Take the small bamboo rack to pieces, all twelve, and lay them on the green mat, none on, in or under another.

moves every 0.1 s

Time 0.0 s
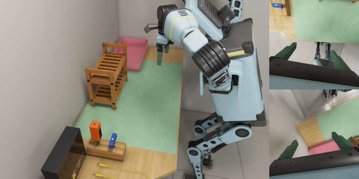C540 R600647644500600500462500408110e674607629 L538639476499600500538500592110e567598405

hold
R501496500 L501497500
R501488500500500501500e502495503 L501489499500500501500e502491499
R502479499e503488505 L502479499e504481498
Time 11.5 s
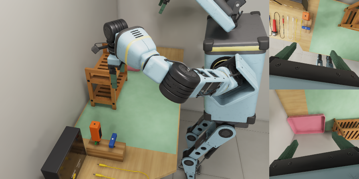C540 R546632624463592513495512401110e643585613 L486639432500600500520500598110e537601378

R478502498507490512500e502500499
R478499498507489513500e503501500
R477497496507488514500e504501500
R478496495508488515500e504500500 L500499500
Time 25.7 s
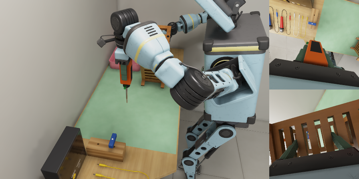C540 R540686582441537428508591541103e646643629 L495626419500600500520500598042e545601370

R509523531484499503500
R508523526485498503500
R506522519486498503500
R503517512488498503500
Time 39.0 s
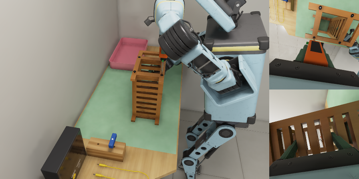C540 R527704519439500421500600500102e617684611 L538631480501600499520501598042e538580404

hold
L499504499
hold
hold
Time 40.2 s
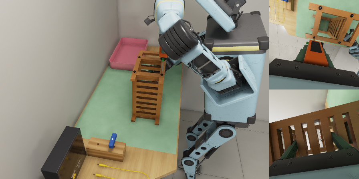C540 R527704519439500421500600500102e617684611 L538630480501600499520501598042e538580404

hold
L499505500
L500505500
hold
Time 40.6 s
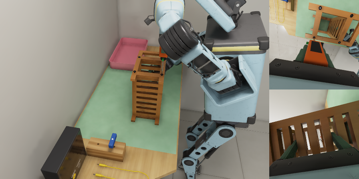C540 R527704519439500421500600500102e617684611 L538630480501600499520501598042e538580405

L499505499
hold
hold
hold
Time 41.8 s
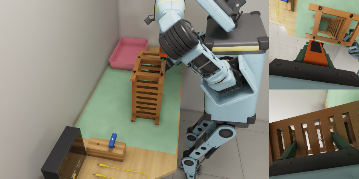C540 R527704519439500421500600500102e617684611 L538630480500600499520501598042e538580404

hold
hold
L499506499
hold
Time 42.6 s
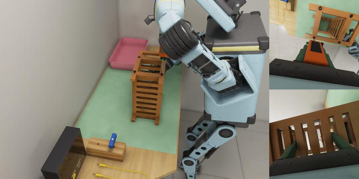C540 R527704519439500421500600500102e617684611 L538629480501600499520501598042e538580404

L496496500
R501502499 L497493501
L498488502
L500487506
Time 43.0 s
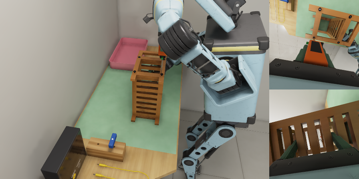C540 R527704519439500421500600500102e617684611 L537627480501600499520501598042e538580405

L505490520
L508496536e501490533
L509500545501500500500e502490543
L510501548e502493545
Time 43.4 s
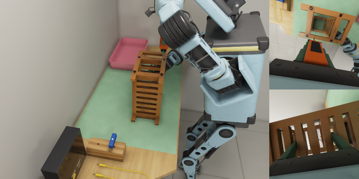C540 R527704519439500421500600500102e617684611 L540625494501600499520501598042e538576418

L511500547e503495547
L510500547e505497547
L509503542e507499541
L507506535
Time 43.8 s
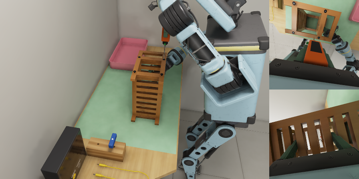C540 R527704519439500421500600500102e617684611 L544625514501600500520500598042e540574438

L504509520
L502509507501501501500
L500507500
L500502499
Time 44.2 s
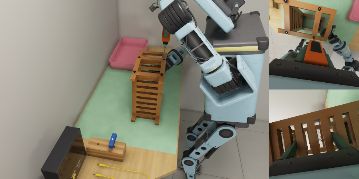C540 R527704519439500421500600500102e617684611 L545629519500600500521500598042e540576443

hold
hold
L500500499
L501502499
L501505499
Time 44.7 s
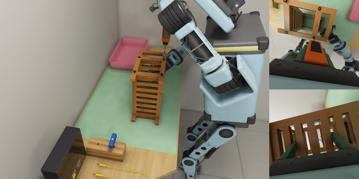C540 R527704519439500421500600500102e617684611 L545630519500600500520500598042e540576443

L501506499
L500506499
L500507500
hold
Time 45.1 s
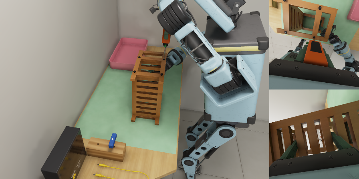C540 R527704519439500420500600500102e617684611 L545631519500600500520500598042e540576443

hold
hold
hold
hold
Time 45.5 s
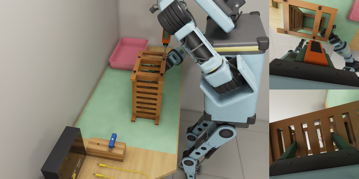C540 R527704519439500421500600500102e617684611 L545631519500600500520500598042e540576443

hold
L500504499
hold
L500505500
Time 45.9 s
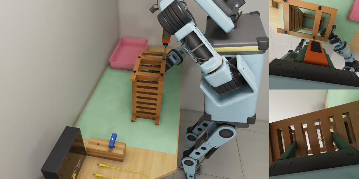C540 R527704519439500421500600500102e617684611 L545631519500600501521500598042e540576443

hold
L500505500
hold
hold
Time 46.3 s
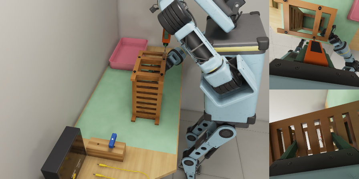C540 R527704519439500421500600500102e617684611 L545630519499600500520500598042e540576443

L500505500
hold
L500505500
hold
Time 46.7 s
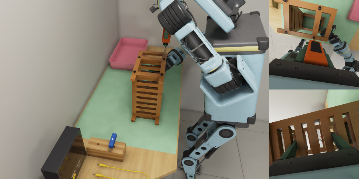C540 R527704519439500421500600500102e617684611 L545630519499600500520500598042e540576443

hold
hold
L499505500
hold
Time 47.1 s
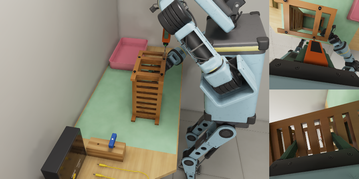C540 R527704519439500421500600500102e617684611 L545630519500600500520500598042e540576443

hold
L500505500
hold
hold
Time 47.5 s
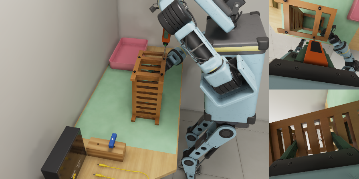C540 R527704519439500421500600500102e617684611 L545630519500600500520500598042e540576443

hold
hold
hold
L500505500
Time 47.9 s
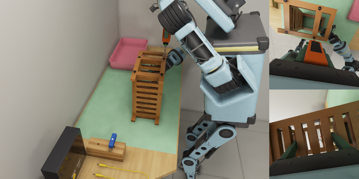C540 R527704519439500421500600500102e617684611 L545629519500600500520500598042e540576443

hold
hold
hold
hold
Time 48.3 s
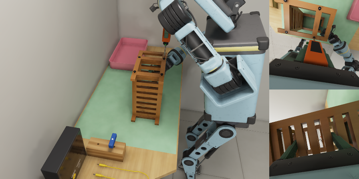C540 R527704519439500421500600500102e617684611 L545629519500600500520500598042e540576443

hold
L500505499
hold
hold
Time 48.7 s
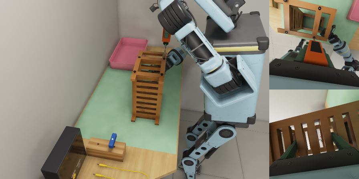C540 R527704519439500421500600500102e617684611 L546629519500600501520499598042e540576442

L499505500
hold
hold
hold
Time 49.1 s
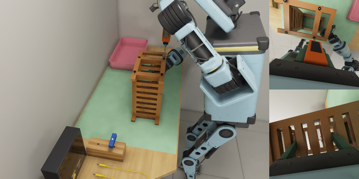C540 R527704519439500421500600500102e617684611 L545629519500600501520499598042e540576443

hold
hold
R500502500 L498504500
L497502500
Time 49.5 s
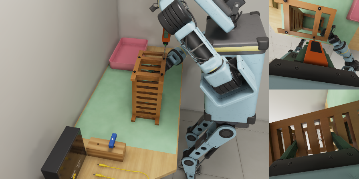C540 R527704519439500420500600500102e617684611 L545629519500600501520499598042e540576443

L497499500
L496495500
L495489501
L489486502
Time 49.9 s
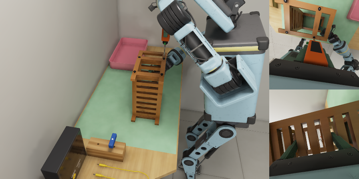C540 R527704519439500420500600500102e617684611 L544627519501600500520500598042e540577443

L474490505500500501500
L458497509e493510512
L448501511e492513516
L447501511500500500500e492515518
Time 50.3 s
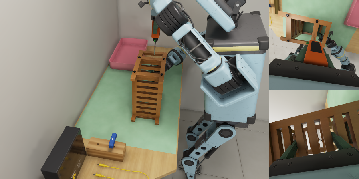C540 R527704519439500420500600500102e617684611 L528625522500600500520500598042e538580447

L449503510e492517521
L456503509
L473508505500500500500
L489511502
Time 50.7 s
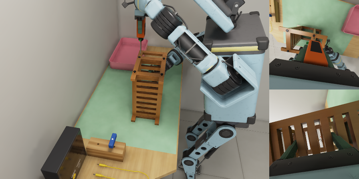C540 R527704519439500420500600500102e617684611 L510627525501600499520501598042e535587455

L497509500
hold
hold
hold
L500501500
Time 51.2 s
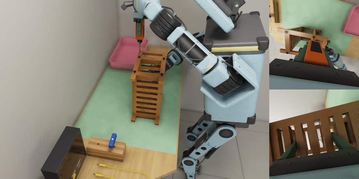C540 R527704519439500420500600500102e617684611 L509630525500600499520500598042e534588454

L499504499
L499506498
L500506499
L500508500
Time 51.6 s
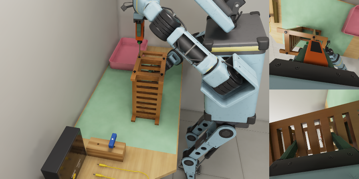C540 R527704519439500420500600500102e617684611 L509631525500600500520500598042e533588453

hold
hold
hold
hold
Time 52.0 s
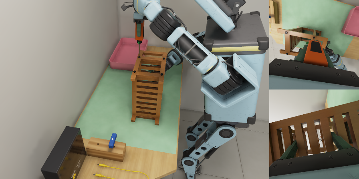C540 R527704519439500420500600500102e617684611 L509630525499600500520501598042e534588453

hold
hold
L499508501
L500507500
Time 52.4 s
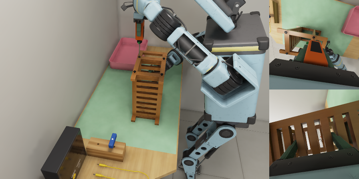C540 R527704519439500420500600500102e617684611 L509630525500600500520500598042e534588453

L501507500
L500506501
hold
hold
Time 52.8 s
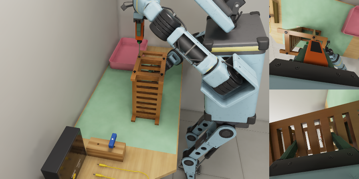C540 R527704519439500420500600500102e617684611 L509630525500600500520500598042e533588453

L501506500
hold
hold
hold
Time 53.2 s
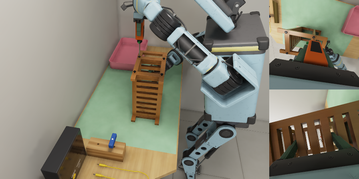C540 R527704519439500420500600500102e617684611 L509630525500600500520500598042e534588453

hold
L501506501
hold
hold
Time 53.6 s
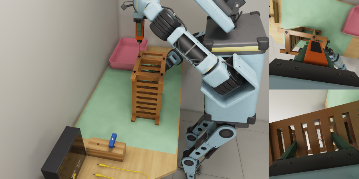C540 R527704519439500420500600500102e617684611 L509630525500600500520500598042e534588453

L500507500
hold
hold
L499507501
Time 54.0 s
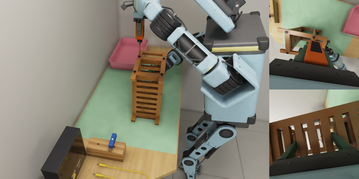C540 R527704519439500420500600500102e617684611 L509629525500600500520500598042e534588454

L500507500
L501507501
L500506501
hold
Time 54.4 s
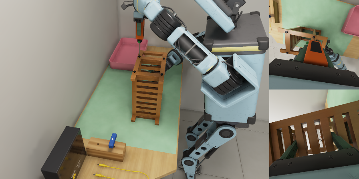C540 R527704519439500420500600500102e617684611 L509629525500600500520500598042e534588454

hold
hold
hold
hold
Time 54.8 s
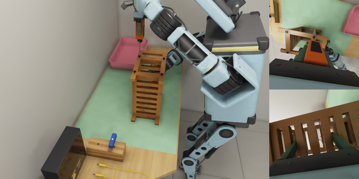C540 R527704519439500420500600500102e617684611 L509629525500600500520500598042e534588454

hold
L500507500
hold
hold
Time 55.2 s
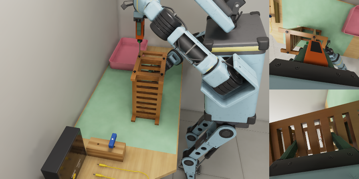C540 R527704519439500420500600500102e617684611 L509629525501600500520500598042e534588454

L499506500
hold
hold
hold
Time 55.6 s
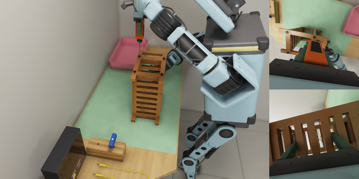C540 R527704519439500420500600500102e617684611 L509629525500600499520501598042e534588454

L500507501
hold
hold
hold
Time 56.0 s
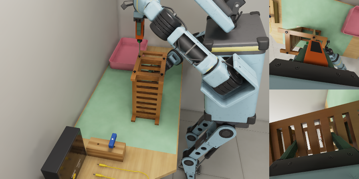C540 R527704519439500420500600500102e617684611 L509629525500600500520500598042e534588454

hold
L500506500
hold
hold
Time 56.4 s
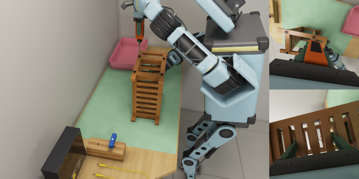C540 R527704519439500420500600500102e617684611 L509629525500600501520499598042e534588454

hold
hold
hold
hold
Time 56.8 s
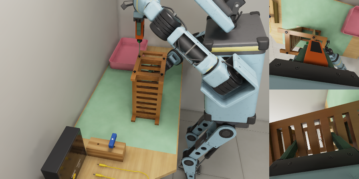C540 R527704519439500420500600500102e617684611 L509629525500600501520499598042e534588453

hold
hold
hold
hold
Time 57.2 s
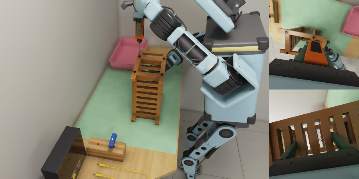C540 R527704519439500420500600500102e617684611 L509629525500600501520499598042e534588453

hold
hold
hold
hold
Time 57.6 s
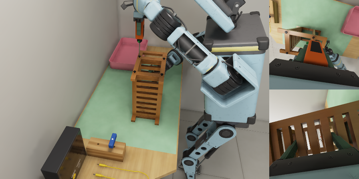C540 R527704519439500420500600500102e617684611 L509629525500600501520499598042e534588453

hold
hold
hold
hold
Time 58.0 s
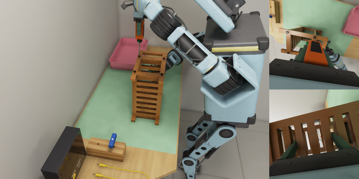C540 R527704519440500420500600500102e617684611 L509629524500600499520501598042e534588454

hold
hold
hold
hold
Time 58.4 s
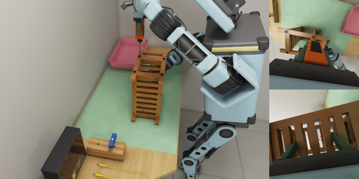C540 R527704519439500420500600500102e617684611 L509629525501600501520499598042e534588454

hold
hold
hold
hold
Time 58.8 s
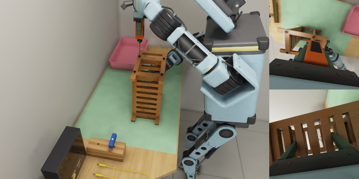C540 R527704519439500420500600500102e617684611 L509629525500600501520499598042e534588454

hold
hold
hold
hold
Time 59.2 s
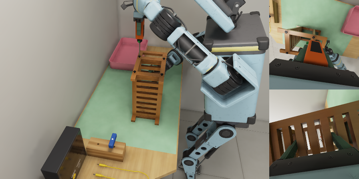C540 R527704519439500420500600500102e617684611 L509629525500600501520499598042e534588454

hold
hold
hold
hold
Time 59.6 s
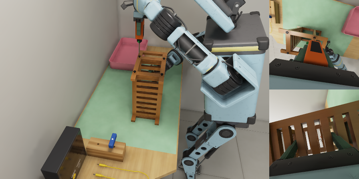C540 R527704519439500420500600500102e617684611 L509629524500600499520501598042e534588454

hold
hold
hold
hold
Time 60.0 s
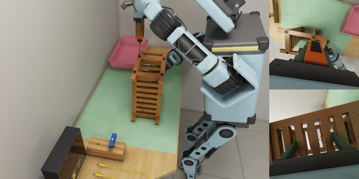C540 R527704519439500420500600500102e617684611 L509629525500600501520499598042e534588454

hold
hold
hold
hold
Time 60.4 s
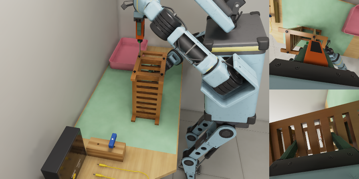C540 R527704519439500420500600500102e617684611 L510629525501600500520500598042e534588454

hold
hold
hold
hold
